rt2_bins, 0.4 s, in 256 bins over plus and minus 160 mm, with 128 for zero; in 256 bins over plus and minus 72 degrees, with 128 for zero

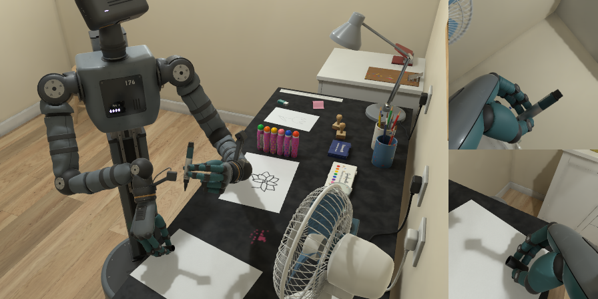R 475 10 63, 21 37 -91, 77 -64 -8, 11, tips 15 31 124, 24 57 125, 6 58 125, -10 43 56, -22 42 51. L 474 100 301, -3 -95 31, -93 -8 -35, 10, tips 15 -34 124, 23 -60 125, 6 -59 125, -10 -40 63, -21 -38 55. Camera 1246 -88 880, -78 28 -55, 35 94 -2

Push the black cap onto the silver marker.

0 138 123 139 146 115 144 255 128 128 128 128 128 128 128 128 128 128 128 128 128 128 128 128 128 128 128 128 128 255 128 128 128 128 128 128 128 128 128 128 128 128 128 128 128
